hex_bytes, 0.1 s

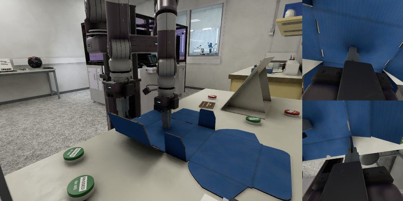R -103 204 523, -1 100 1, -63 0 -77, 3. L 56 269 567, 1 100 0, -64 1 -77, 0. Base. Camera 283, 0 28 96, 100 2 0

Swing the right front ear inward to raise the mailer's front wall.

8777FF7F1800800800F7C800800800800800800FFF800800800
